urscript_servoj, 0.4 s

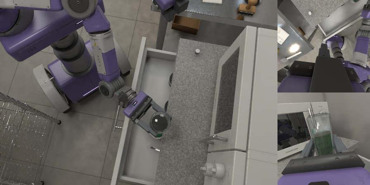R joints -60 107 -54 86 43 -65 -149, 626 106 235, 95 27 17, 27 -96 -3, 60. L joints 10 8 0 113 -23 59 3, 378 295 371, 0 0 -100, 0 -100 0, 0. Torso joints 280. Camera 675 -11 1040, -22 14 -97, 56 83 0
servoj([-1.0441, 1.8700, -0.9490, 1.5085, 0.7500, -1.1401, -2.6033]) # right
rq_move(93) # right
servoj([0.1666, 0.1328, 0.0007, 1.9665, -0.4075, 1.0230, 0.0456]) # left
rq_move(255) # left
set_torso([0.280])

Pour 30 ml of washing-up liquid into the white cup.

servoj([-1.0446, 1.8696, -0.9493, 1.5091, 0.7506, -1.1412, -2.6031]) # right
rq_move(119) # right
servoj([0.1666, 0.1321, 0.0007, 1.9673, -0.4076, 1.0227, 0.0459]) # left
